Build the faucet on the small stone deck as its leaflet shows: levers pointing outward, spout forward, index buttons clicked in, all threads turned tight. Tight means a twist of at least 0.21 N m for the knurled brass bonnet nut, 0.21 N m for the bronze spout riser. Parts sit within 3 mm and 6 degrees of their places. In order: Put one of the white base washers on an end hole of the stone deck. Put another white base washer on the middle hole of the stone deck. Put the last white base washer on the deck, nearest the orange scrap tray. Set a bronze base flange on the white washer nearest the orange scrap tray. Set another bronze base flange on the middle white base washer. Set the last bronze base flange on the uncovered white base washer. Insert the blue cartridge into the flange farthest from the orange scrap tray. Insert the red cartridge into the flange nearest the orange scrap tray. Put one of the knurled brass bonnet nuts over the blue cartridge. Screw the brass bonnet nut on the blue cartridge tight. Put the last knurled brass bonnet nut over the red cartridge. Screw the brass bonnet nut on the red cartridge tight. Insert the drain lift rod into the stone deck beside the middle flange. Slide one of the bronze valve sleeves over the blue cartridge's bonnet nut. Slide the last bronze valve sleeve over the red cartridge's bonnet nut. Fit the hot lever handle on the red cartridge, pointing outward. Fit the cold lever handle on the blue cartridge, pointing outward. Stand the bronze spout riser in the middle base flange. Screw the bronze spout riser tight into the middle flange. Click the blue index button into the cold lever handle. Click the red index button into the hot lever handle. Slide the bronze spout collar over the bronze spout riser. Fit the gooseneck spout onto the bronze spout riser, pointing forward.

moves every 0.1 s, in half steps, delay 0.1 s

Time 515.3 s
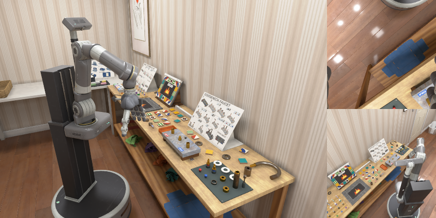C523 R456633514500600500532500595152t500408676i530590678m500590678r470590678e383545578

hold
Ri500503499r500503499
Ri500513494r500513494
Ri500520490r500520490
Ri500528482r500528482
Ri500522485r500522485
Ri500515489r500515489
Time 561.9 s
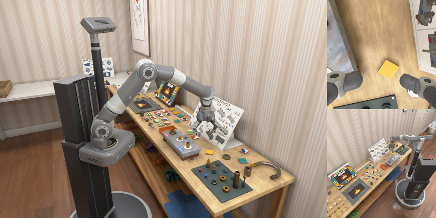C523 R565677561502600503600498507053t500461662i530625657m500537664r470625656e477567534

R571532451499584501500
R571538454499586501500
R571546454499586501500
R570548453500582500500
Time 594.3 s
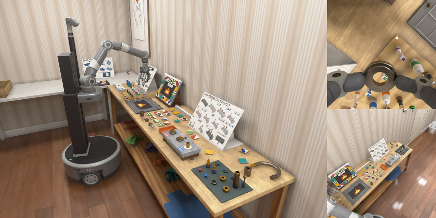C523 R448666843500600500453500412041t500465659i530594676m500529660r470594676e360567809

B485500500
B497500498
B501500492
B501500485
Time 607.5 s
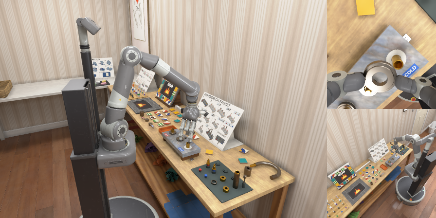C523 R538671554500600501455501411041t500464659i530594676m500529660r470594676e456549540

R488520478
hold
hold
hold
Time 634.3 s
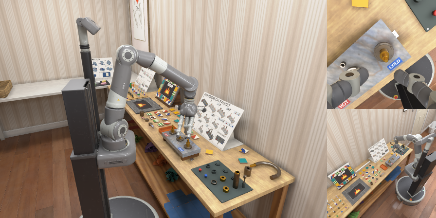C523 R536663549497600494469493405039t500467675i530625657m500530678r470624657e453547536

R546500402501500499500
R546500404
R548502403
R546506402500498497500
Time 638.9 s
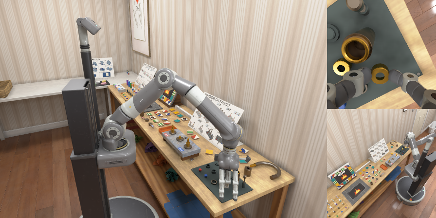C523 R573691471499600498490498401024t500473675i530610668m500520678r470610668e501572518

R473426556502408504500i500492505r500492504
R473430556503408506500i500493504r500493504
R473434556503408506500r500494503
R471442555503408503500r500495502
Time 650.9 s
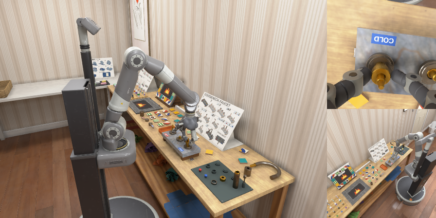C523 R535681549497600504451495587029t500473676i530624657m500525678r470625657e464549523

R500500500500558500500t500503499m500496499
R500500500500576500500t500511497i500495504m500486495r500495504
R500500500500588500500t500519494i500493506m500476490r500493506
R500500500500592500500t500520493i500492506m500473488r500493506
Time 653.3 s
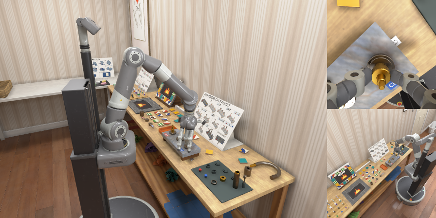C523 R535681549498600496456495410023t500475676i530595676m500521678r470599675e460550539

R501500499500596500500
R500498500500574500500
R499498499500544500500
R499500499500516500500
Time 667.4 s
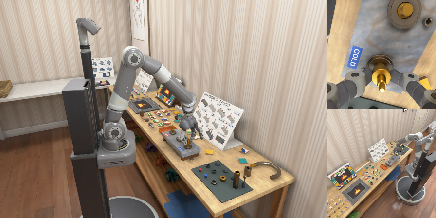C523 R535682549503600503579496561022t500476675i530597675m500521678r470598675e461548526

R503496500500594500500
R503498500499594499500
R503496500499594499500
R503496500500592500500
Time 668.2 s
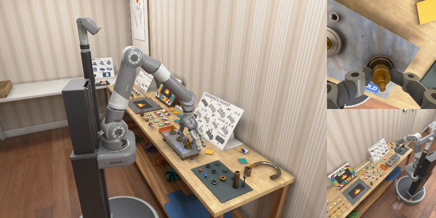C523 R535682549503600497570496429022t500476675i530594676m500521678r470595676e460548533

R501496499500602500500
R501496499500596500500
R501496499500586500500
R500496497500572500500
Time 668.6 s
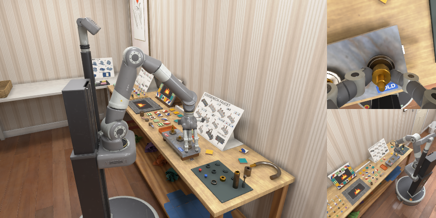C523 R535682549500600496502496400022t500476675i530594676m500521678r470595676e460549536

R500498497500554500500
R500498497500534500500
hold
hold
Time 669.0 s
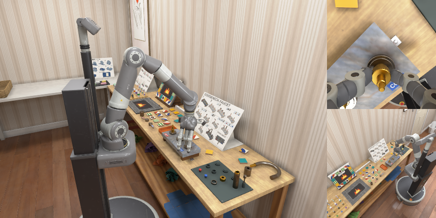C523 R535682549498600496461496408022t500476675i530594676m500521678r470595676e461550538

hold
Rt500515495m500477491
Rt500499500m500499500
Rt500498500m500501500
Rt500498500m500503500
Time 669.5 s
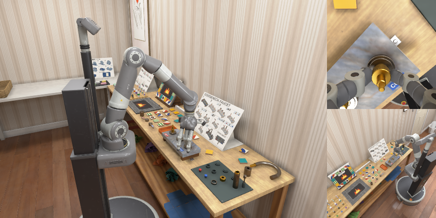C523 R535682548498600496461496408024t500475676i530594676m500522678r470595676e461550538

R500498500t500498500m500503500
Rt500494500i500509496m500508500r500508496
Rt500493500i500519490r500517491
Rt500496500i500520489m500505500r500519489
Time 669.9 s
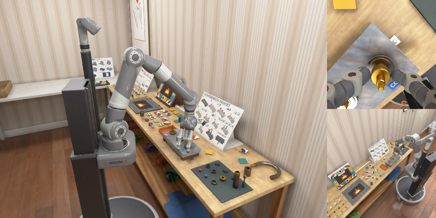C523 R535681548498600496460496408035t500470676i530599675m500527678r470599675e461550538

Rt500499500i500516489r500516489
Ri500512491r500511491
Ri500509492r500510491
Ri500507494r500508494
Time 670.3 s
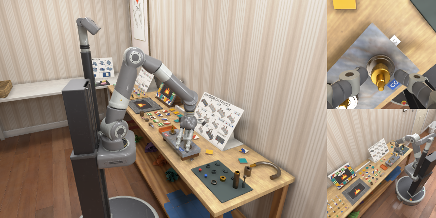C523 R535681548498600496460496408040t500467676i530620661m500530678r470618662e461550538

R500484500
R500454500i500505496
R504434493500490500500
R512434481500470503500
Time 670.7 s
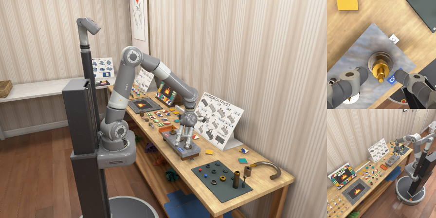C523 R535675548499600496461496408040t500467676i530623659m500530678r470624657e458549536

R520452469502450504500i500501499
R529478459503434503500
R532496453503424503500
R532500453503422503500
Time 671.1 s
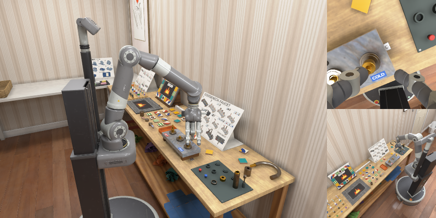C523 R540666541498600497502497400040t500467676i530625657m500530678r470624657e456547532

R530498455501422501500
R530498455503422500500
R532500453503422500500
R533500452501420501500
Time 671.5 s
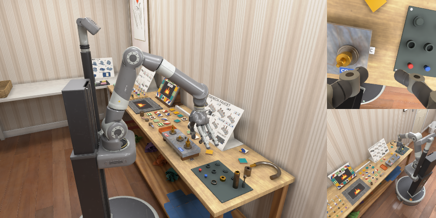C523 R547666531499600498559499419040t500467676i530625657m500530678r470624657e461548530

R532500450501420501500
R530500452503418500500
R533498452503418500500
R533500452503418500500
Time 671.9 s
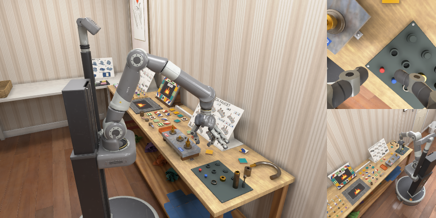C523 R554666520499600499595501469040t500467676i530625657m500530678r470624657e467550526

R533506452503418500500
R532510450501418499500
R533520449501418499500
R533530449501416499500
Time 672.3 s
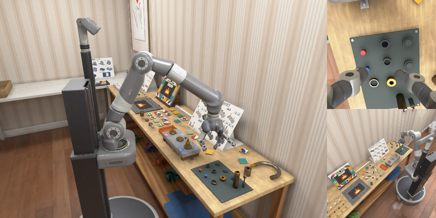C523 R562667509499600500595501532040t500467676i530625657m500530678r470624657e474553521

R536540449503412497500
R536548446503410497500r500500499
R536558446503410497500
R534564447503412497500r500501499
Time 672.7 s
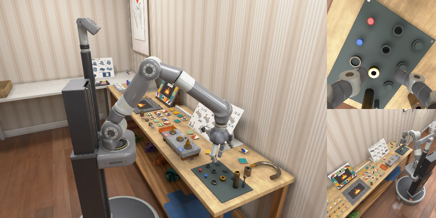C523 R570677497499600502553499585040t500467676i530625657m500530678r470624658e484559513

R530556455501426496500
R524542465501444496500
R513522482500468497500
hold
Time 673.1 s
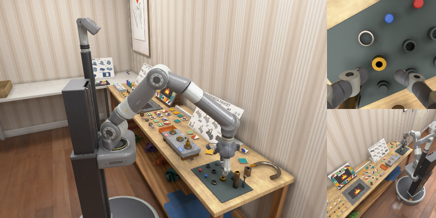C523 R576688488500600503505497600040t500467676i530625657m500530678r470625656e493567503

hold
hold
R499512499500500500500
R499524499
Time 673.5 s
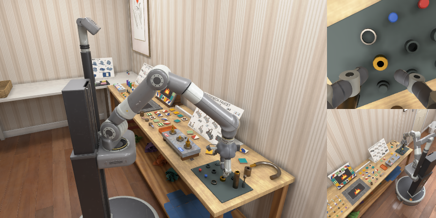C523 R576689488500600503503497600040t500467676i530625657m500530678r470625657e493567503

R500538500
R499544501
R499540501
R500526500e512510505
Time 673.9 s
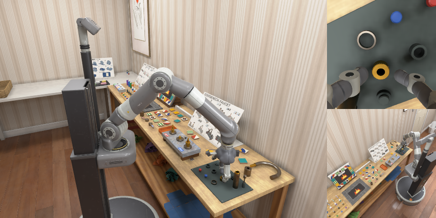C523 R576697488500600503503497600040t500467676i530625657m500530678r470625657e497570502

R500512500
hold
R500504500
hold
Rt500504500m500495500
Rt500505500m500494500
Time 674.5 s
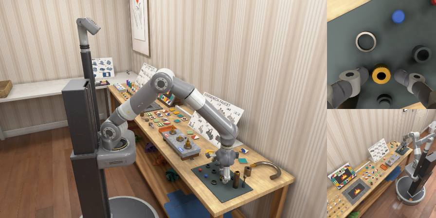C523 R576699488500600502503498600040t500468676i530625657m500530678r470625657e498571502

hold
Rt500505500m500494500
Rt500505500m500494500
Rm500494500
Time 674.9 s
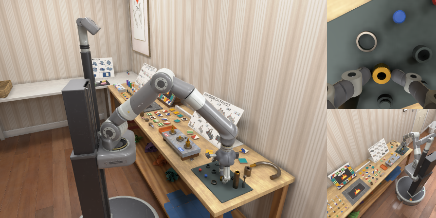C523 R576699488500600502503498600030t500471676i530625657m500525678r470625657e498571503

Rt500501500m500498499
Rt500504499i500498502m500494497r500498502
Rt500507498i500494505m500489496r500493506
Rt500510497i500493506m500486495r500493506
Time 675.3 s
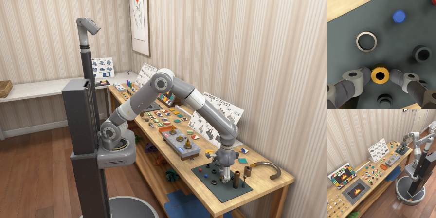C523 R576699488500600502503498600026t500472676i530624657m500522678r470624657e498571503

Ri500493506r500492506
R500496503i500492506r500492506
R499486504i500492506r500492506
R494466513501494499500i500492506r500492505
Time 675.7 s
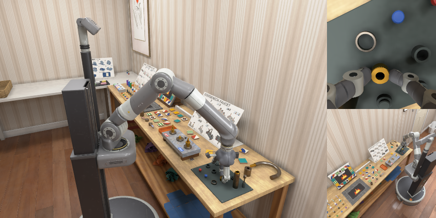C523 R576699488500600503503497600025t500473676i530615665m500521678r470614665e498571503

R484450526500488500500i500492505r500492505
R471440547500478500500r500492505
R462436565500470500500i500497502r500492505
R457432574500468500500i500495503r500492505
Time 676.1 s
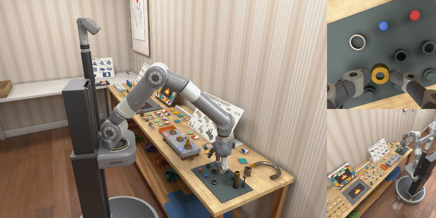C523 R571688496500600503490497599025t500473676i530606671m500521678r470605671e491565505

R457432574499466501500
R455438576499466501500i500497501
R454444580500464503500i500499500r500499500
R452452583500462503500i500498501
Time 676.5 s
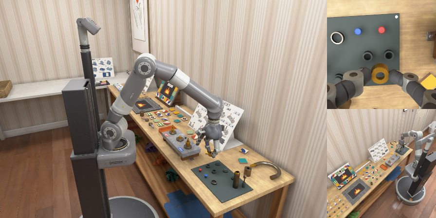C523 R561673513500600502465498594025t500473676i530602673m500521678r470598675e477555511

R449462589501462501500i500496502
R448476590500460500500r500498501
R448486593499458501500
R448494593500458503500i500497501r500497501
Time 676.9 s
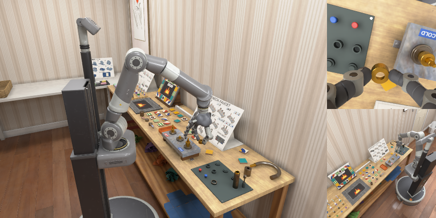C523 R550666532500600501438499578025t500473676i530599675m500521678r470597675e466549516

R445498593501458501500
R445500593501458501500
R445500593501458501500i500498501
R446500595501458501500
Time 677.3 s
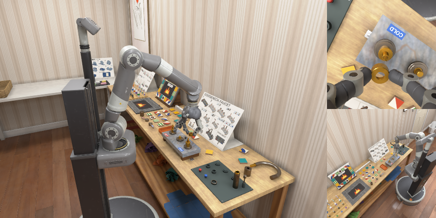C523 R538666553499600501416498554025t500473676i530596676m500521678r470595676e460547521

R445500593501458501500
R446498592501458501500
R448498593501458501500
R448500593501458501500
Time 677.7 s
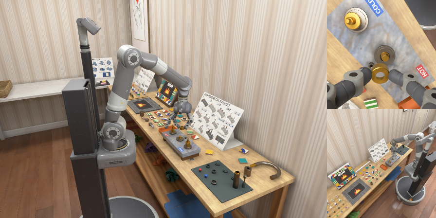C523 R525666574498600500403498524025t500473676i530594677m500521678r470595676e457547525

R448500590501460501500
R455500576501466501500
R467500557500474500500
R483500531500486500500
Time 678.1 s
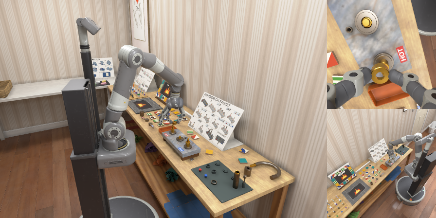C523 R515666592497600500400497495025t500473676i530594677m500521678r470595676e459548529

R493500510501496501500
hold
hold
hold
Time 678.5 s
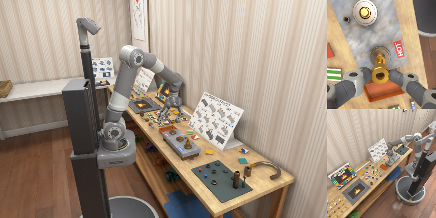C523 R513666595497600500400497492025t500473676i530594677m500521678r470595676e459548530

R500514500501500501500
R497526500502500504500
R499528499
R500522500
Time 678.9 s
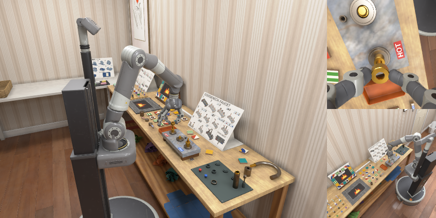C523 R513670595495600500400495492025t500473676i530594677m500521678r470595676e461549530

R500524500
R500530500
R500534500
R499532499
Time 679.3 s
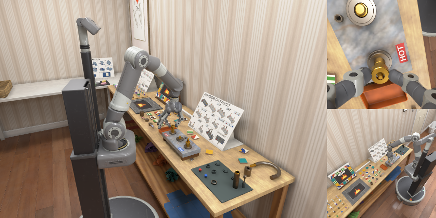C523 R513676595495600500400495492024t500473676i530594677m500521678r470595676e465550531

R500518500
R500506500
hold
hold
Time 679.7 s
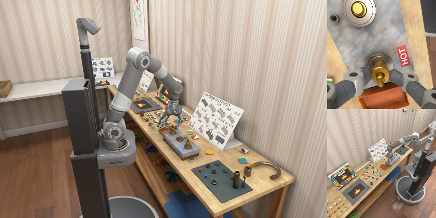C523 R513679595495600500400495492024t500473675i530594677m500521678r470595676e467551532

R500502500500522500500
R499502501500548500500
R500502503500572500500
R500502503500590500500
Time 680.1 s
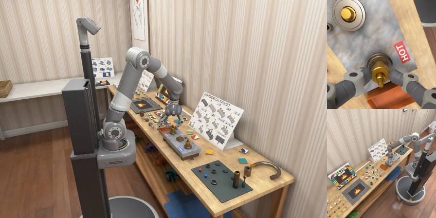C523 R513679595496600502401495516024t500473675i530594677m500521678r470595676e467551533

R500500503500598500500
R500500500500598500500
R501502501500598500500
R500502503500596500500
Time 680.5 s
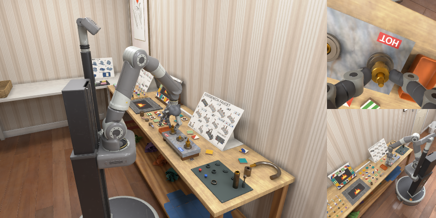C523 R513679595498600504438496578025t500473675i530594677m500521678r470595676e463550534

R501502501500596500500
R500500500500596500500
R500500500500594500500
R501502501500592500500
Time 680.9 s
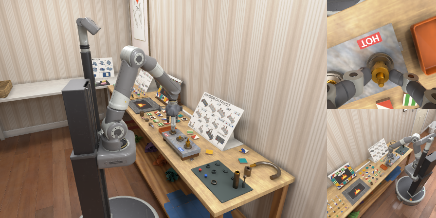C523 R513679595501600504508496600025t500473675i530594677m500521678r470595676e460549536

R501502501500592500500
R501500501500592500500
R501500501500592500500
R501500501501592499500
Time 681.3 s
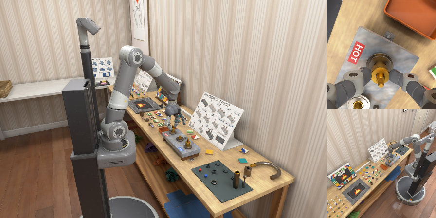C523 R514679595503600502571496570025t500473676i530594677m500521678r470595676e458549538

R500500500501594499500
R501500499500596500500
R501502499499596501500
R500502500500596500500
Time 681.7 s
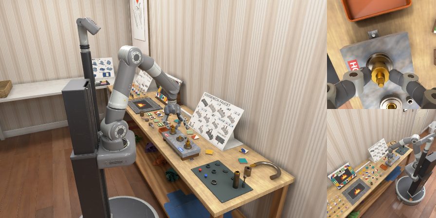C523 R514679595504600500600496505025t500473676i530594677m500521678r470595676e456549540

R500500500500598500500t500510497m500488497
R500500500500600500500
R500502500500602500500
R500502500500604500500
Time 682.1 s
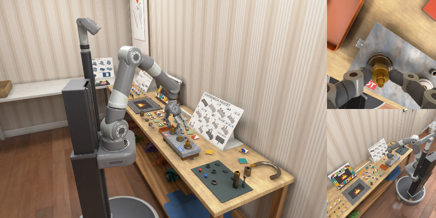C523 R514679595503600497576496435025t500473675i530594677m500521678r470595676e455549543

R500500500500606500500
R499500499500604500500
R499500499500604500500e491504519
R500500500500606500500
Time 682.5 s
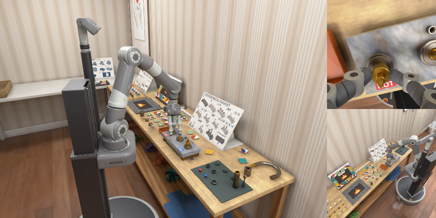C523 R514680595499600496505496400025t500474675i530594677m500522679r470595676e454550546

R499502499500606500500
R499500499500600500500t500508497m500486495
R497500500499584501500
R500500500499560501500
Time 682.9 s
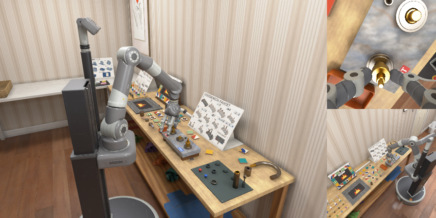C523 R513680595496600498433496426025t500474675i530594677m500522679r470595676e452551549

R500500500500530500500
hold
hold
Rm500488496
R500500500500496500500t500504499m500495498
